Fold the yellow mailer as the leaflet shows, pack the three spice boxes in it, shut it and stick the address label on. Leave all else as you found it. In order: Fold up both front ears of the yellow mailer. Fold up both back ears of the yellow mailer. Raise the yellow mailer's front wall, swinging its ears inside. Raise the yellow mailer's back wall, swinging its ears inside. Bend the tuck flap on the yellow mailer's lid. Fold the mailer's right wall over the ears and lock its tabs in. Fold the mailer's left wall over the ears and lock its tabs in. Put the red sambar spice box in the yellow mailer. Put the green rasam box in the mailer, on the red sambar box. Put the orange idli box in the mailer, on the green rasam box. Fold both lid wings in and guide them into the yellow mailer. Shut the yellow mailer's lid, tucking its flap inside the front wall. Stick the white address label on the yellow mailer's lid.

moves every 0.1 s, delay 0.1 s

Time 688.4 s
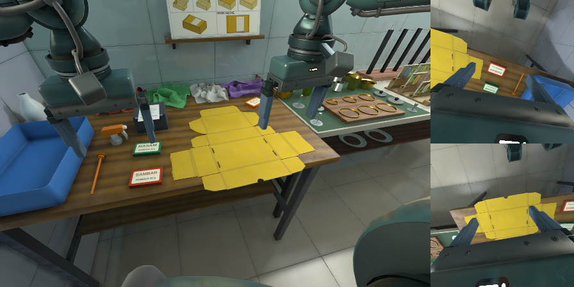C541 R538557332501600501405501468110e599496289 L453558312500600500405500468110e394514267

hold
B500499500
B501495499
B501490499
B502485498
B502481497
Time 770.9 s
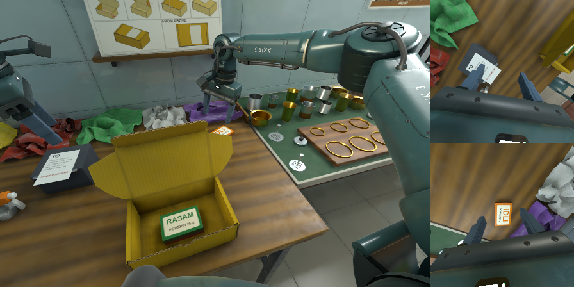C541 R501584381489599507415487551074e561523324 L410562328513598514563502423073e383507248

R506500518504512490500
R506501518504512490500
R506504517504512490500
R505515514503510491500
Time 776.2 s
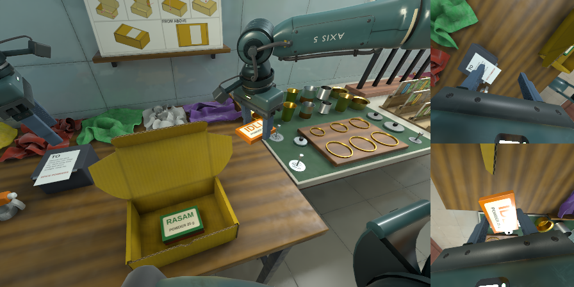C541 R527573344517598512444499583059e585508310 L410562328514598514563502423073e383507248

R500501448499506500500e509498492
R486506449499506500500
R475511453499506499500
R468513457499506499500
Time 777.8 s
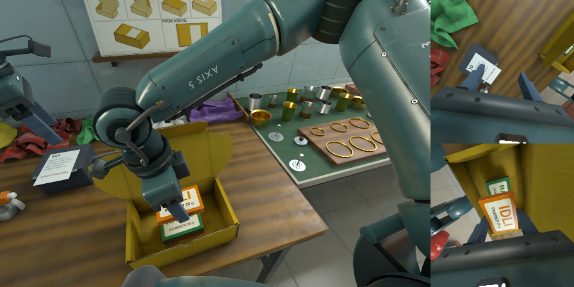C541 R480587301519598506468500595059e536502315 L410562328513598514563502423073e383507248

hold
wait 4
R501500501
hold
hold
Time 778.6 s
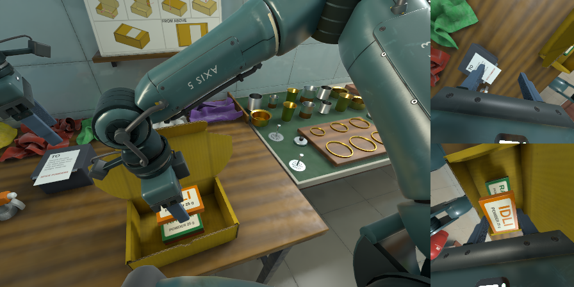C541 R480587301520598507468500595059e536502315 L410562328513598514563502423073e383507248

hold
R500509499
R500519499
R501530499
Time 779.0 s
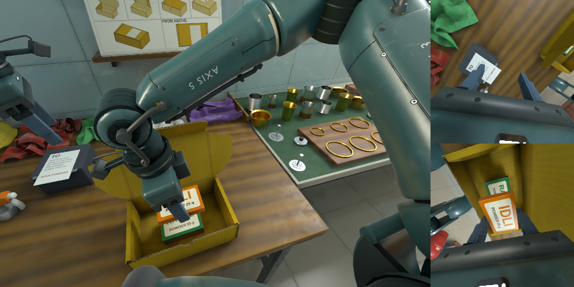C541 R480588301520598507468500595059e536503315 L410562328513598514563502423073e383507248

R500534500
R500528500
R500518500
R500509500
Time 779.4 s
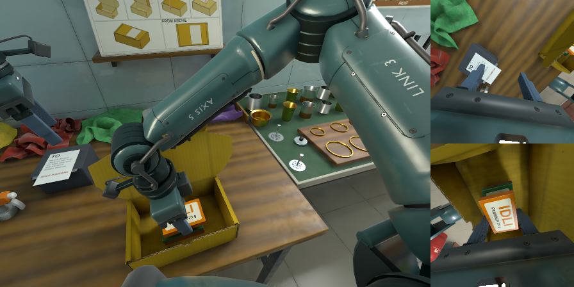C541 R481601301520598507467500595059e531509317 L410562328513598514563502423073e383507248

R500504500500500500514
hold
hold
hold
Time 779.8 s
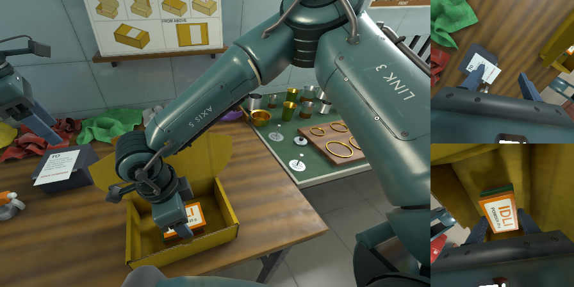C541 R480603301520598507468500595070e531511318 L410562328513598514563502423073e383507248

hold
hold
R500491500
R500480500
R500469500e511482494
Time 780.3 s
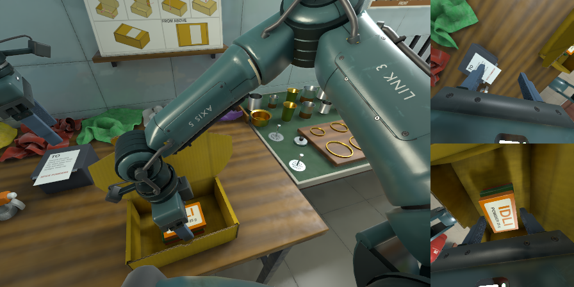C541 R480602301520598507468500595073e531510317 L410562328513598514563502423073e383507248

R500464500e512480492
R500467500
R500475500
R500487501
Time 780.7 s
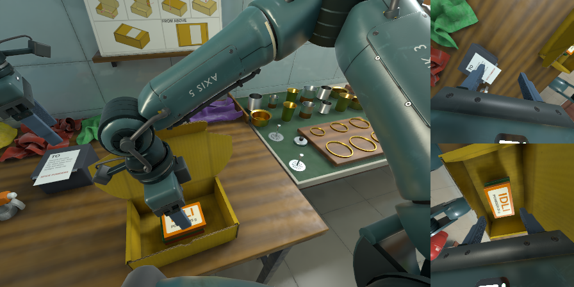C541 R481588301520598507468500595073e536503315 L410562328513598514563502423073e383507248

R500496500
hold
R500500500
B498500500
B491499500
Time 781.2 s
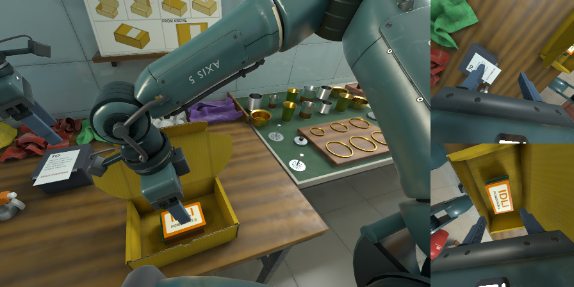C541 R481585301520598507468500595073e537502314 L410562328513598514563502423073e383507248

B478496500
B464494500
B451492500
B443492500
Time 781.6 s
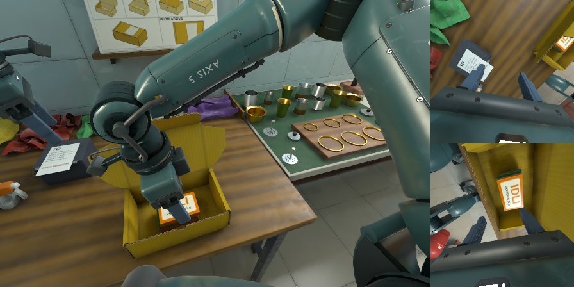C541 R481585301520598507468500595073e536502316 L410562328514598514563502423073e382507250

B441491500
B445491500
B453492500
B464495499
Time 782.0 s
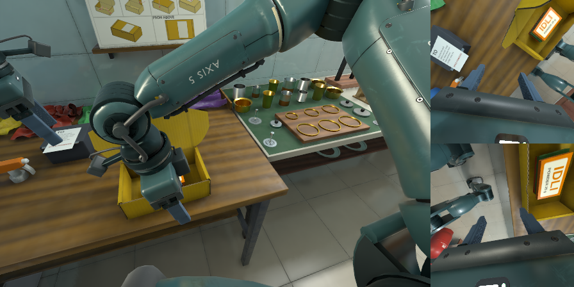C541 R480585301520598507468500595073e535502317 L410562328513598514563502423073e382507251

B478497499
hold
hold
hold
